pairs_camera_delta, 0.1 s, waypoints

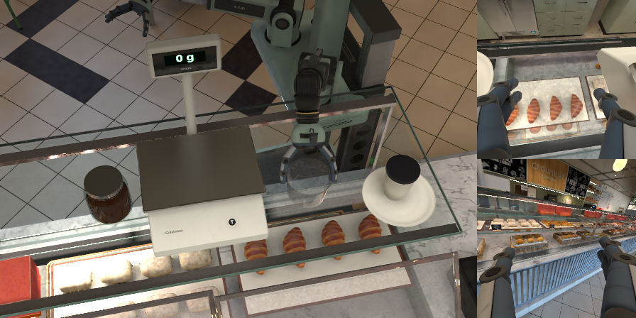R -410 -491 2195, -36 79 -50, -92 -40 3, 126, tips 0 -75 146, 12 74 147, -12 74 147. L 187 48 1593, 3 98 19, -100 4 -3, 115, tips 0 68 146, 12 -66 147, -12 -62 147. Camera 2711, 0 -60 -80

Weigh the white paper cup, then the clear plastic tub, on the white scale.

R: position x=+0 y=+0 z=+0 | L: position x=-5 y=-17 z=-13 rotation rx=+0.0 ry=+0.8 rz=+1.1 grip=-15 thumb thumb_x=+0 thumb_y=-8 thumb_z=+2 index index_x=+0 index_y=+9 index_z=+2 middle middle_x=+0 middle_y=+7 middle_z=+1
